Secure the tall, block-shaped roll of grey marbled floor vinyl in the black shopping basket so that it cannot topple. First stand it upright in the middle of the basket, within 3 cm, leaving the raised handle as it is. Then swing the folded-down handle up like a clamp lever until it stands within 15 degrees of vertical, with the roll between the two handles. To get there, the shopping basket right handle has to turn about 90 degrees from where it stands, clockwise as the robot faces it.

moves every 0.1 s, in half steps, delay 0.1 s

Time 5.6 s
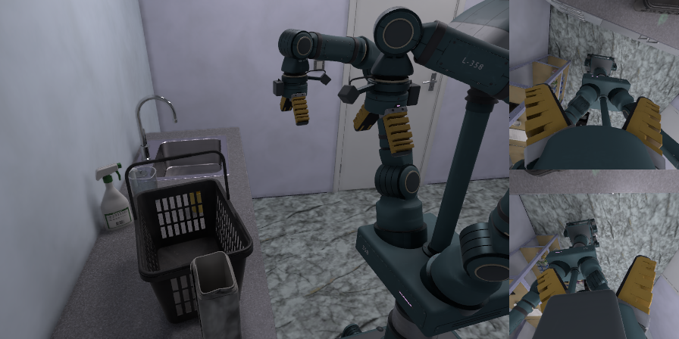C528 R524580483500600500474500597087e595555522 L557564401500600500474500597087e630554384

hold
R500494500 L500494500
R500480500e500482500 L500480500e500482500
R500464500e500464500 L500464500e500464500
R500456500e502454500 L500456500e502454500
R502462500e502456500 L500462500e502456498
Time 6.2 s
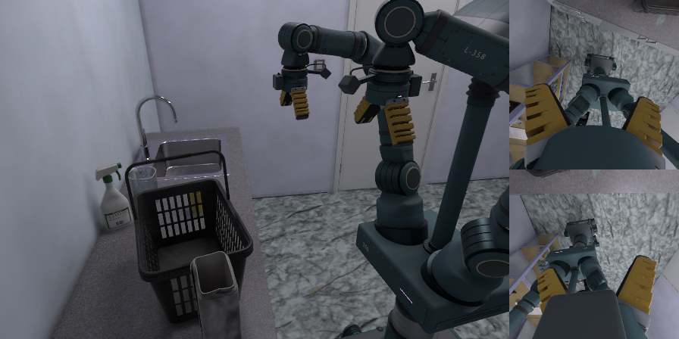C528 R524575483500600500474500597087e595552522 L557559401500600500474500597087e630550384

R500476500e502470500 L500476500e502470498
hold
hold
hold
hold
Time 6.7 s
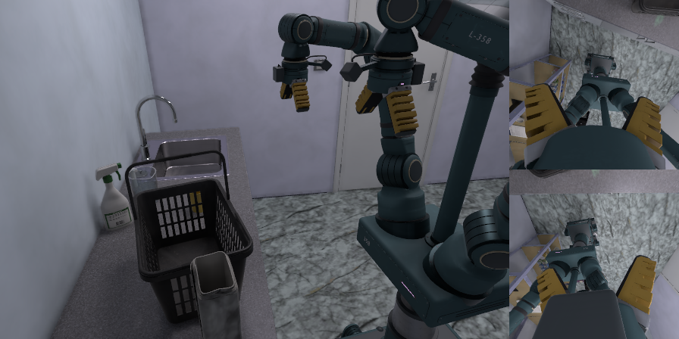C528 R524571483500600500474500597087e595545522 L557555401500600500474500597087e631544384

hold
R496502483498494504460
R488504464495488507460
R479508441491480511460
R475510426488474515500
R470514414486468516463
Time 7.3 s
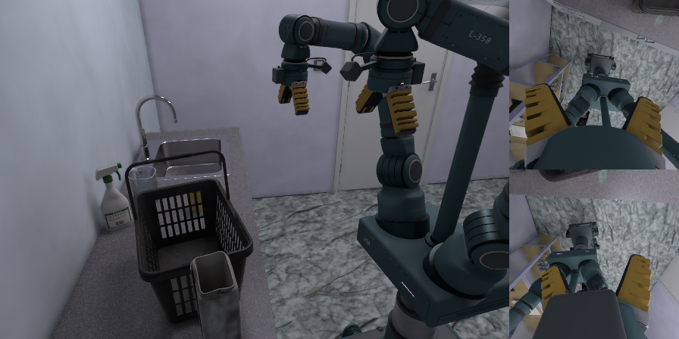C528 R522571476496600496467502594072e594545520 L557555401500600500474500597087e630544384

R471514410486468518500
R469514406486466518500
R469514408486468518500
R469514409486468518500
R471514410484468518500
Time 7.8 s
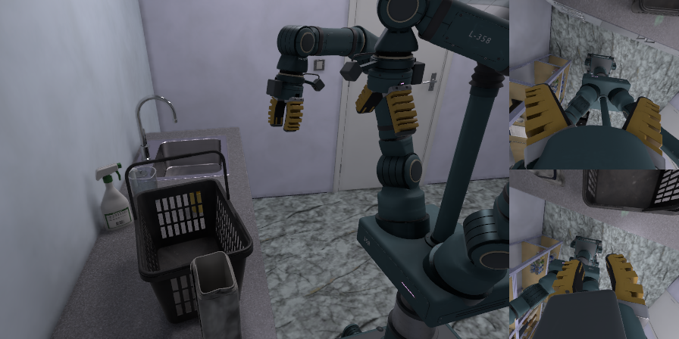C528 R515575453484597482441505580036e587545513 L557555401500600500474500597087e630544384

R471516408484466518500
R471516408486466518500
R469516409486468518500
R469516408484468518500
R469518409484468518500e455518470
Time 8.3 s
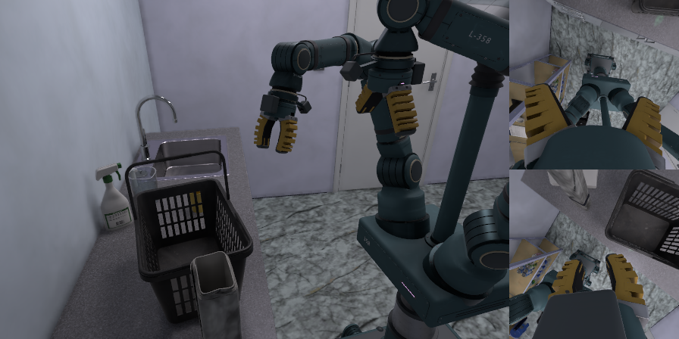C528 R507579430477591464419503559036e579547505 L557555401500600500474500597087e630544384

R469518409485466520500
R469520409485466520500
R469520408484466518500
R471520408484468518500
R469522409484468518500
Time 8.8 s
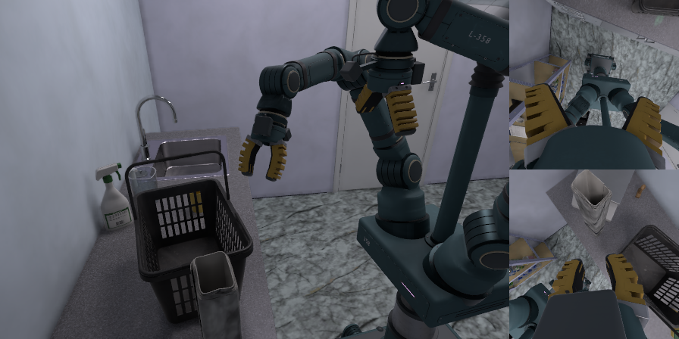C528 R499584406477581446406495533036e567552495 L557555401500600500474500597087e630544384

R469524411486468518500
R469526409486466518500
R471528410484466518500
R471532412484468518500 L500500500
R472536416490478513500
